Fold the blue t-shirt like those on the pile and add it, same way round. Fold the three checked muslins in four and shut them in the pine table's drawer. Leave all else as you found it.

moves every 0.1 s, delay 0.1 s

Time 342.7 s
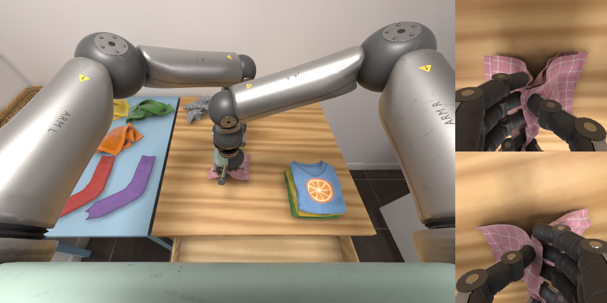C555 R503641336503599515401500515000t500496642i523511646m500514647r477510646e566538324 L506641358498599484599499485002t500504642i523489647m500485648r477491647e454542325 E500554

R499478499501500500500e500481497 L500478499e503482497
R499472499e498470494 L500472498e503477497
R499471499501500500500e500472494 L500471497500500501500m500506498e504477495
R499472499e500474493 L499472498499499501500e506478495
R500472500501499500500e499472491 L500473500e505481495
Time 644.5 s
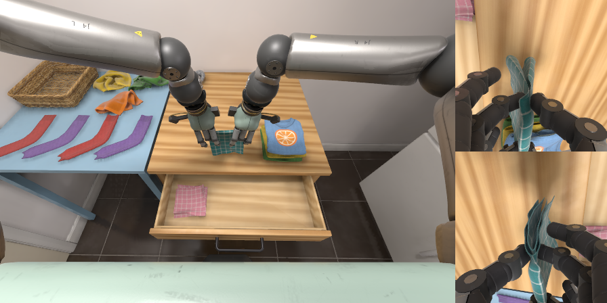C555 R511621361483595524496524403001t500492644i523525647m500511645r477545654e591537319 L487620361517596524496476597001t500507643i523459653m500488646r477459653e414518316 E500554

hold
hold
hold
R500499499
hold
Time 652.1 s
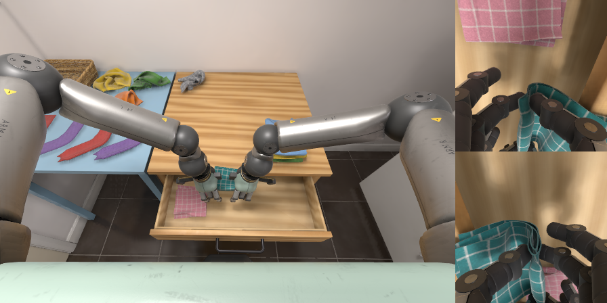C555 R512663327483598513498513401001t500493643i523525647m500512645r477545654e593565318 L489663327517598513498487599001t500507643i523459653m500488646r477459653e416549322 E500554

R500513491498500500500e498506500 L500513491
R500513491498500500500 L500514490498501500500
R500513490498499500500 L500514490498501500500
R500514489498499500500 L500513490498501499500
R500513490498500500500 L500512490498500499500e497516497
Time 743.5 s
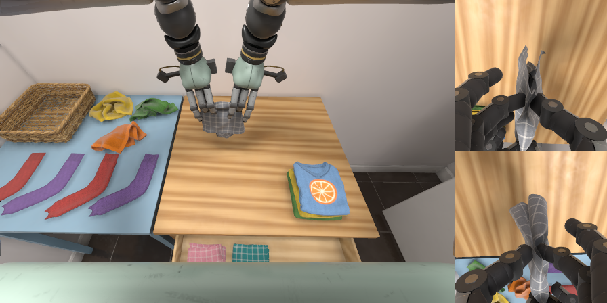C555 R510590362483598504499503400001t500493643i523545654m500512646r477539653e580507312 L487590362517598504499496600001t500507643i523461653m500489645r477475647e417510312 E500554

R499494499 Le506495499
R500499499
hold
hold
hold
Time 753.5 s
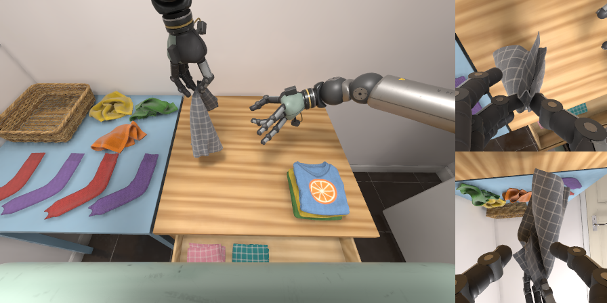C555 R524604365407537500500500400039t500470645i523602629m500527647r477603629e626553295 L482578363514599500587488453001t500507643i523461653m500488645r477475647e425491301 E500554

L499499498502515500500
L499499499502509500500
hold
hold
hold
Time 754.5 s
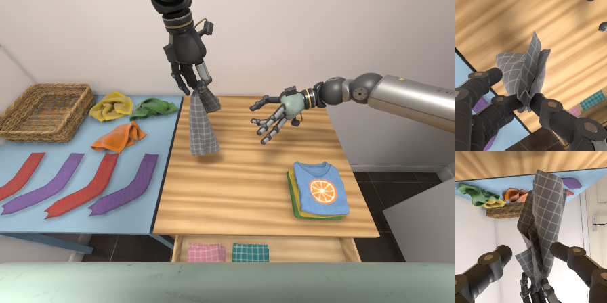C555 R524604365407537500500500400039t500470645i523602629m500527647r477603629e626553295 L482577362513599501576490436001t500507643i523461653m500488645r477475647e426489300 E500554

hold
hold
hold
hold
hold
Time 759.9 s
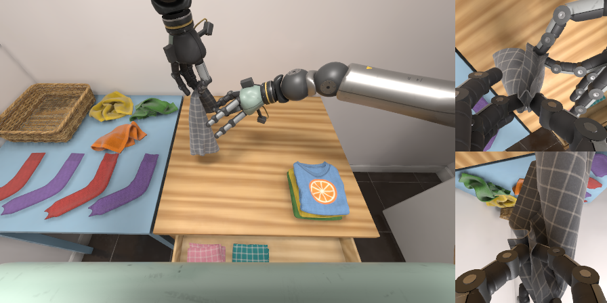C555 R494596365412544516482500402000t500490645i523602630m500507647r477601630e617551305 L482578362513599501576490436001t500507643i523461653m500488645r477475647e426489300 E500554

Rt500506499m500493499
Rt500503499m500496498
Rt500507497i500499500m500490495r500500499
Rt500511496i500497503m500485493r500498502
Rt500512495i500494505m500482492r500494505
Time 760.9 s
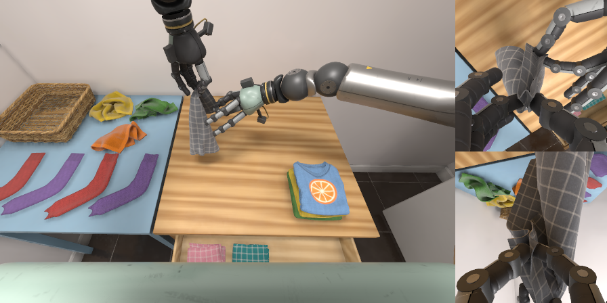C555 R494596365412544516482500402000t500491646i523592638m500507648r477591638e617551305 L482578362513599501576490436001t500507643i523461653m500488645r477475647e426489300 E500554

Ri500494503r500493504
Ri500494503r500493504
Ri500494503
Ri500494503
Rr500498501
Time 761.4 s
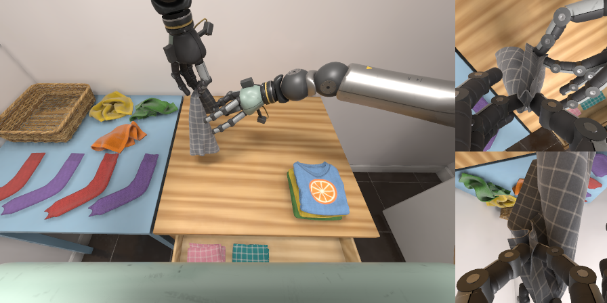C555 R494596365412544516482500402000t500491646i523581644m500507648r477581644e617551305 L482578362513599501576490436001t500507643i523461653m500488645r477475647e426489300 E500554

hold
hold
Rr500499500
R500499499500500499500
R504494498499499494500r500499500
R509488497498498489500r500499500
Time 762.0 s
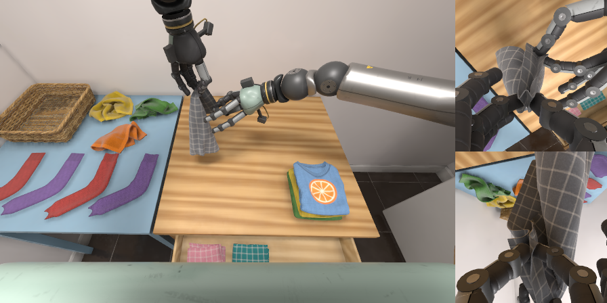C555 R494596365412544516483500402000t500491646i523578645m500507648r477579645e617551305 L482578362513599501576490436001t500507643i523461653m500488645r477475647e426489300 E500554

R511484497498497486500
R511485496498497486500
R511485497498497486500
R510486497498497486500e485468505
R506490498498498491500
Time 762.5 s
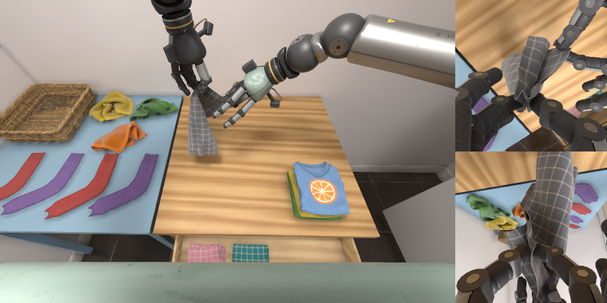C555 R501590364424565510487500401000t500491646i523578645m500507648r477578645e613537306 L482578362513599501576490436001t500507643i523461653m500488645r477475647e426489300 E500554

R502496498499499496500
hold
hold
hold
hold
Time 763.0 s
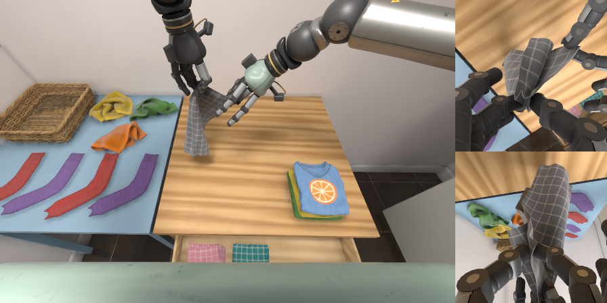C555 R502588363430571507489500401000t500491646i523578645m500507648r477578645e611531307 L482578362513599501576490436001t500507643i523461653m500488645r477475647e426489300 E500554

R499499499 Lt500510502i500459491m500498501r500462502
Lt500516502i500443482m500494502r500424483
Lt500521502i500446478m500489502r500430481
Lm500488501
Lt500512500i500487490m500489500r500488492
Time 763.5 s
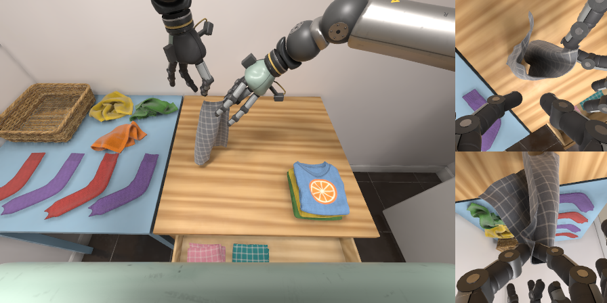C555 R502588364430571507489500401000t500491646i523578645m500507648r477578645e611531307 L482578362513599501576490436023t500522645i523407637m500481647r477406636e426489300 E500554

Lt500506499i500494495r500495496
Rm500482491
Lt500501500
Li500499499
hold
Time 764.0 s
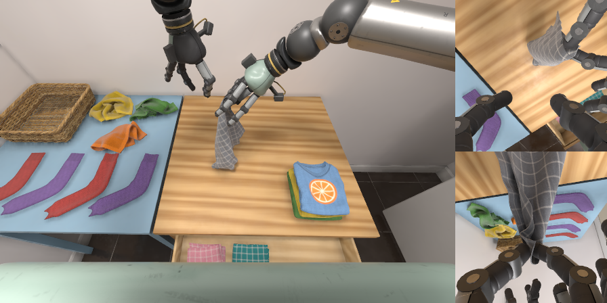C555 R502588364430571507489500401000t500491646i523578645m500507648r477578645e611531307 L482578362513599501576490436040t500530645i523398630m500472647r477398629e426489300 E500554

hold
hold
hold
hold
hold
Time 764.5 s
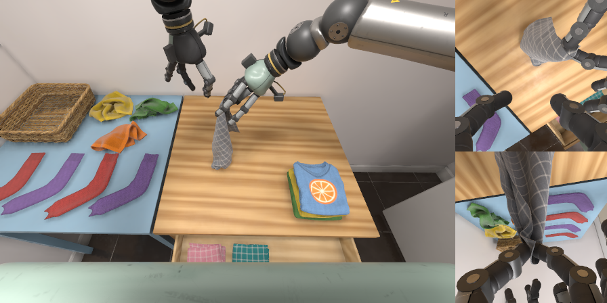C555 R502588364430571507489500401000t500491646i523578645m500507648r477578645e611531307 L482578362513599501576490436040t500530645i523398629m500472647r477398629e426489300 E500554

R504492497500499495500 L493494499498493498500
R509485495500498490500 L487490499497486497500
R509482494500498489500 L483488498497483497500
R507484494499498489500 L484490498497483497500
R506487496499498491500 L488497498496484496500
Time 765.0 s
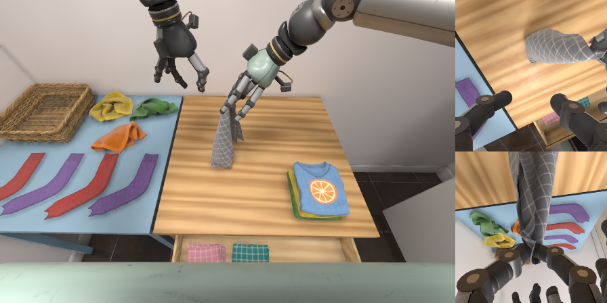C555 R506583362438578506491501400000t500491646i523578645m500507648r477578645e608524306 L478574362517599500586485450040t500530645i523398629m500472647r477398629e420490298 E500554

R505491497499499494500 L491504498495484495500
R504493497500499495500 L492507498495484495500
R504493497500499495500 L492507497495484495500
R503492496500499495500 L492506497495485495500
R503492495500499495500 L492506497495485495500
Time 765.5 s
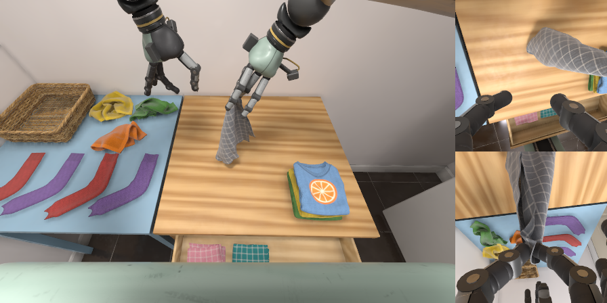C555 R509578361448586504494500400000t500491646i523578645m500507648r477578645e603516306 L473576362526597497595474481040t500530645i523398629m500472647r477398629e410495298 E500554

R504492496500500495500 L492507497495484495500
R504492497500500495500 L492507497495484495500
R504492497499499495500 L492507497495484495500
R504493496499499495500 L492506497495484495500
R504493497500499495500 L492506497495485495500
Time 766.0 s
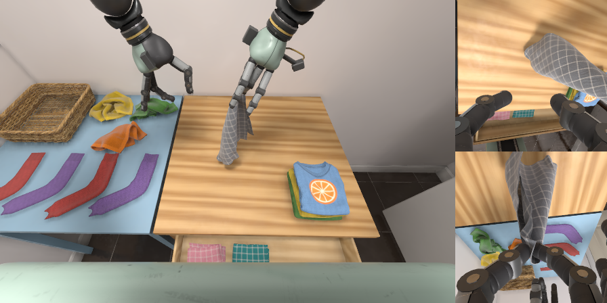C555 R512574359457590502495500400000t500491646i523578645m500507648r477578645e599510306 L468580361537593498592464516040t500530645i523398629m500472647r477398629e399503298 E500554

R504493496500499495500 L493507496495485495500
R503493496500499495500 L495509496493486494500
R504493497500500496500 L497510496492487493500
R504494497500500497500 L498511497491487492500
R505494496500499497500 L499512497490488492500
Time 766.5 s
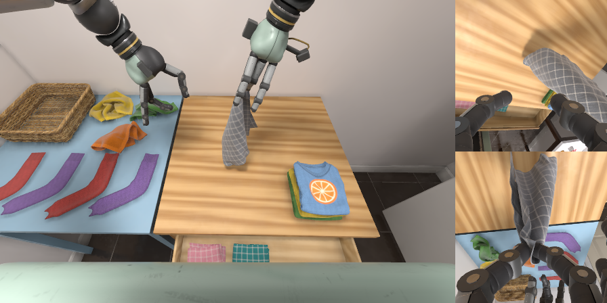C555 R514571358465594502496500400000t500491646i523578645m500507648r477578645e595505305 L465585360548587497579458545040t500530645i523398629m500472647r477398629e389512296 E500554

R505494496500499496500 L499512496490488492500
R504494497500499496500 L500511496491488492500
R504494496500499497500 L499511496491488492500
R504494496500499497500 L499511496491488492500
R505494496500500496500 L499512496491488492500
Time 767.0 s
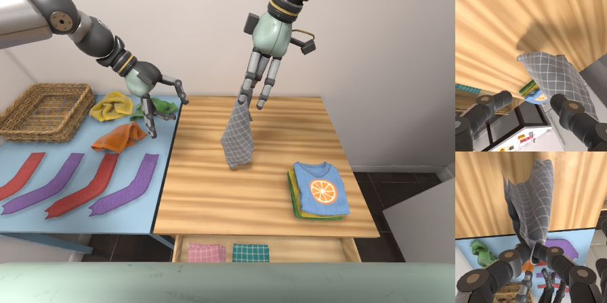C555 R516568357471596501498500400000t500491646i523578645m500507648r477578645e593501303 L465591358561579495561458567040t500530645i523398629m500472647r477398629e381524295 E500554

R504494497500500496500 L499512496491487492500
R504494497500499497500e491489496 L499512496491487492500
R504495496500499497500e491488494 L500511496491488492500
R505494496500499497500e491489495 L502512496490489492500
R505495496500499497500e490490496 L504513496490490491500
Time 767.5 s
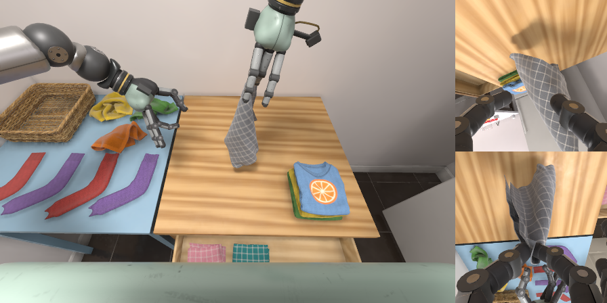C555 R518565355478597501499500400000t500491646i523578645m500507648r477578645e589496301 L464599357574567498534465587040t500530645i523398629m500472647r477398629e374535290 E500554

R504496497500500497500 L508513496490491490500
R503497497 L511514496489493489500
R503496497500500498500 L513514497488494489500
R504497497500500498500 L513515497488493489500
R503497497500500498500 L514515496489493488500
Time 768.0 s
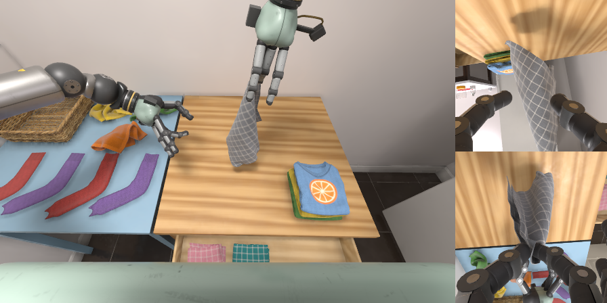C555 R520563354482598500499500400000t500491646i523578645m500507648r477578645e586492299 L470606356586550497515481597040t500530645i523398629m500472647r477398629e371547289 E500554

R503496497500500498500e492493496 L513514495489493488500
R503496497500500498500e491491494 L513514495489493489500
R503497496500500498500e492493495 L512513496490494490500
R503498497e495496498 L508508497494497493500
hold
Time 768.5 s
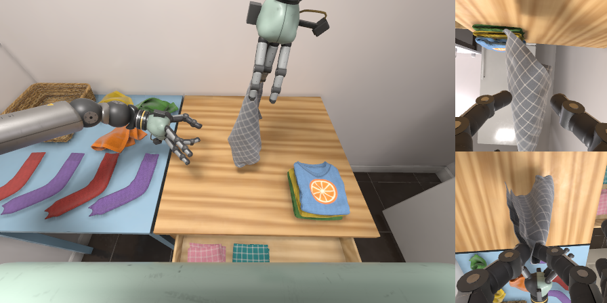C555 R521562354486599500499500400000t500491646i523578645m500507648r477578645e584488296 L476613354594533499502498600040t500530645i523397629m500472647r477398629e372559288 E500554

hold
hold
hold
L501499499
hold
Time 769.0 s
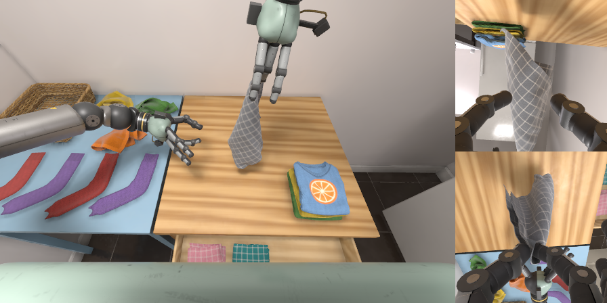C555 R521562353486599500499500400000t500491646i523578645m500507648r477578645e583488296 L476614354595530499501500600040t500530645i523397629m500472647r477398629e372561288 E500554

hold
hold
hold
hold
R503499499 L503499499
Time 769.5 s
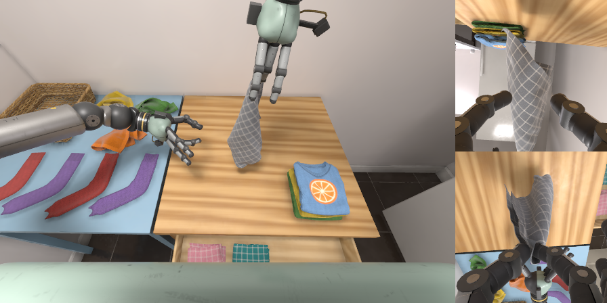C555 R521562353486599500499500400000t500491646i523578645m500507648r477578645e584488296 L476614354595530499501500600040t500530645i523397629m500472647r477398629e372561288 E500554

hold
L503499499
hold
R501500498 L501499499
hold
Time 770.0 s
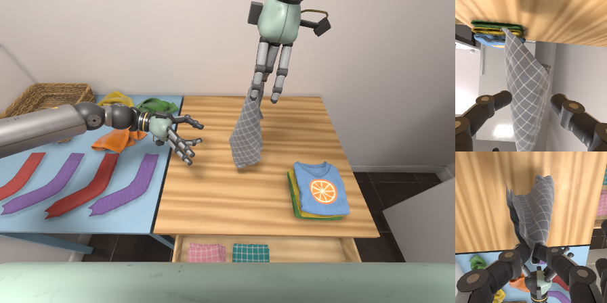C555 R522562354486599500499500400000t500491646i523578645m500507648r477578645e584488296 L477614354595530499501500600040t500530645i523397629m500472647r477398629e372561288 E500554

hold
hold
hold
hold
hold
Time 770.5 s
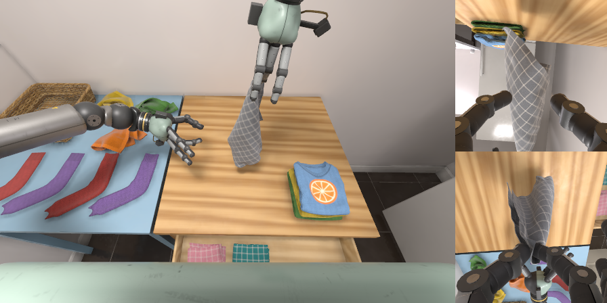C555 R522562353486599500499500400000t500491646i523578645m500507648r477578645e584488296 L477614354595530499501500600040t500530645i523397629m500472647r477398629e372561288 E500554

hold
hold
hold
hold
hold
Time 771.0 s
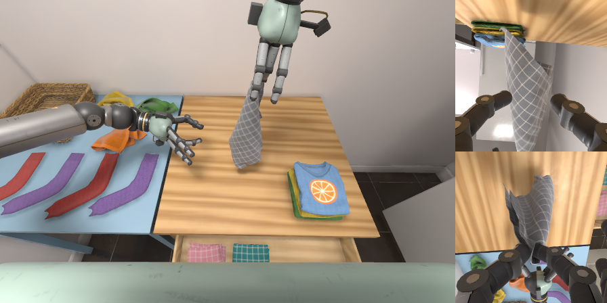C555 R522562353486599500499500400000t500491646i523578645m500507648r477578645e584488296 L477614354595530499501500600040t500530645i523397629m500472647r477398629e372561288 E500554

hold
hold
hold
hold
hold
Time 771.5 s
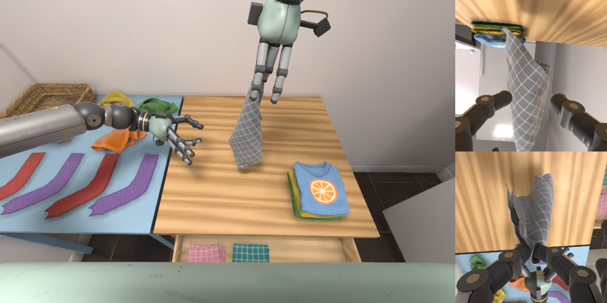C555 R522562353486599500499500400000t500491646i523578645m500507648r477578645e584488296 L477614354595530499501500600040t500530645i523397629m500472647r477398629e372561288 E500554

hold
hold
hold
hold
hold
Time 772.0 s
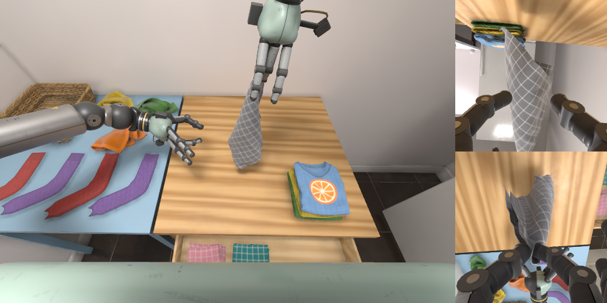C555 R522562353486599500499500400000t500491646i523578645m500507648r477578645e584488296 L477614354595530499501500600040t500530645i523397629m500472647r477398629e372561288 E500554

hold
hold
hold
hold
hold
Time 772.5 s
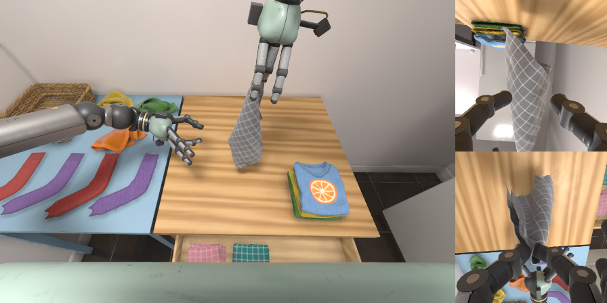C555 R522562353486599500499500400000t500491646i523578645m500507648r477578645e584488296 L477614354595530499501500600040t500530645i523397629m500472647r477398629e372561288 E500554

hold
hold
hold
R502499499501493500500
R502499500502486500500
R501499501503484500500
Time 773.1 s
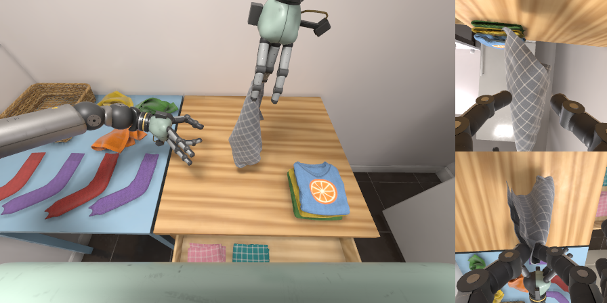C555 R522562354486599500504501400000t500491646i523578645m500507648r477578645e584488296 L477614354595530499501500600040t500530645i523397629m500472647r477398629e372561288 E500554

R501499500503484500500
R502500500502484500500
R502500500502484500500
R502499500502484500500
R502499500502485500500
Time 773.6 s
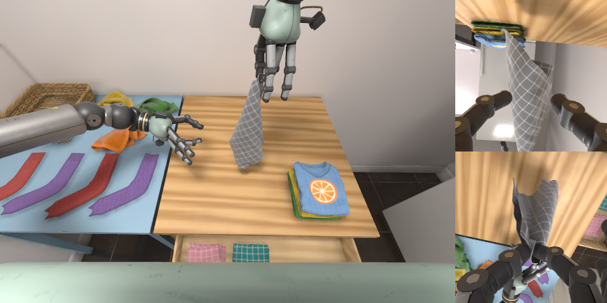C555 R522562355486599500534505406000t500491646i523578645m500507648r477578645e582486294 L477614354595530499501500600040t500530645i523397629m500472647r477398629e372561288 E500554

R501499500503485500500
R501499500503484500500
R502500500502484500500
R502500501502484500500
R502499501502484500500
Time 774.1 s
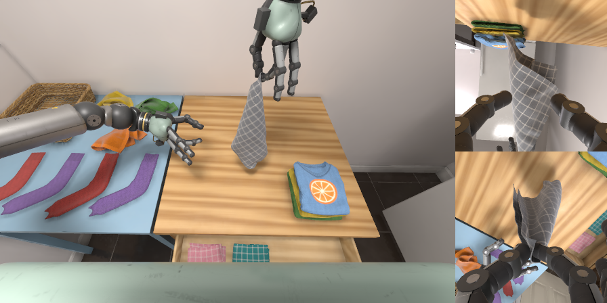C555 R522562355486599500561509421000t500491646i523578645m500507648r477578645e581485293 L477614354595530499501500600040t500530645i523397629m500472647r477398629e372561288 E500554

R502499500502484500500
R502499500503484500500
R502499500503485500500
R502499500502485500500e498502503
R502500500502484500500
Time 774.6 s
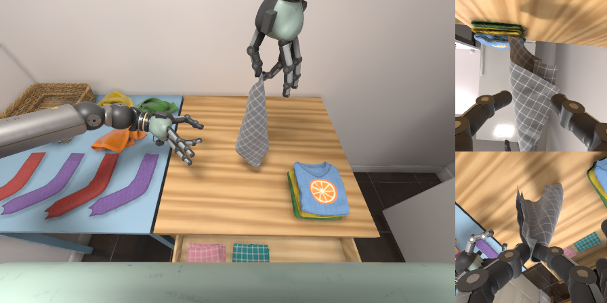C555 R523562356487599500582511443000t500491646i523578645m500507648r477578645e580483292 L477614354595530499501500600040t500530645i523397629m500472647r477398629e372561288 E500554

R502500501502484500500
R501499500502484500500
R501499499503484500500e498501502
R502499500503484500500
R502499501502484501500e499503504
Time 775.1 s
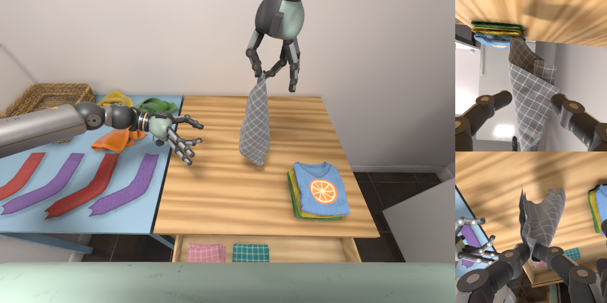C555 R523562357487599500595513471000t500491646i523578645m500507648r477578645e579483292 L477614354595530499501500600040t500530645i523397629m500472647r477398629e372561288 E500554

R502499501502485501500
R502500500502485500500e498502503
R502500499502484500500e498503504
R501499500502484500500
R502499500503484500500
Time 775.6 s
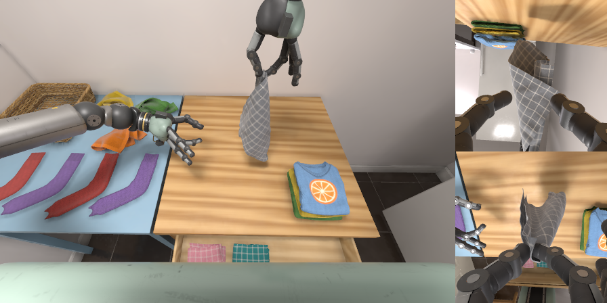C555 R523562358486599500599514502000t500491646i523578645m500507648r477578645e579484293 L477614354595530499501500600040t500530645i523397629m500472647r477398629e372561288 E500554

R502499500503484500500e498502503
R502499500502484500500
R502500500502485500500e497502504
R502499500502485500500
R502499500502484500500
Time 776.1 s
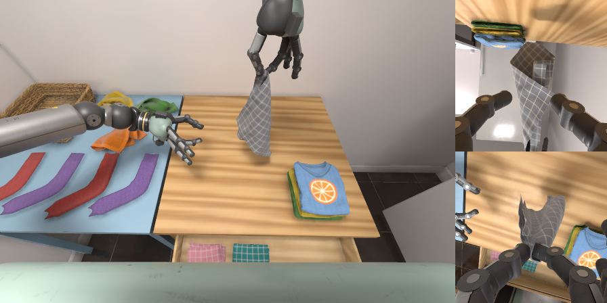C555 R524562359486599500594513532000t500491646i523578645m500507648r477578645e579484293 L477614354595530499501500600040t500530645i523397629m500472647r477398629e372561288 E500554

R501499500503484500500
R501499501503484500500
R502499501502484500500
R502499500502484500500
R502499500502486500500
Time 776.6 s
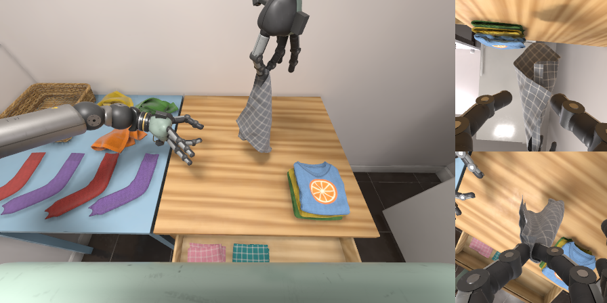C555 R524562360487599500579511560000t500491646i523578645m500507648r477578645e577483292 L477614354595530499501500600040t500530645i523397629m500472647r477398629e372561288 E500554

R501499499501491500500
hold
R501500499
hold
hold
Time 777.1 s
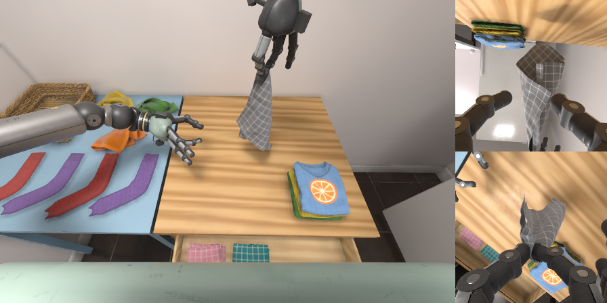C555 R524562360487599500570509571000t500491646i523578645m500507648r477578645e576482291 L477614354595530499501500600040t500530645i523397629m500472647r477398629e372561288 E500554

hold
hold
hold
hold
hold
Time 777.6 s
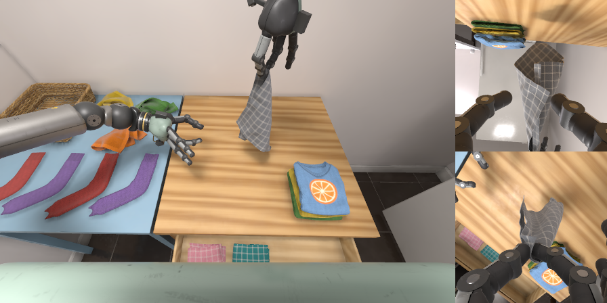C555 R524562360487599500570509571000t500491646i523578645m500507648r477578645e576482291 L477614354595530499501500600040t500530645i523397629m500472647r477398629e372561288 E500554

hold
hold
hold
hold
hold
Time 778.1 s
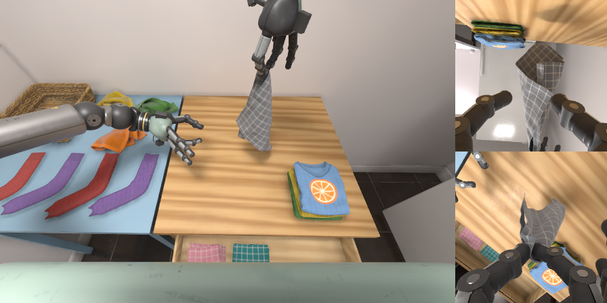C555 R524562360487599500570509571000t500491646i523578645m500507648r477578645e576482291 L477614354595530499501500600040t500530645i523397629m500472647r477398629e372561288 E500554

hold
hold
hold
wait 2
L506497503500504501500t500498500m500502500
L511494508500508501500t500495500m500505500
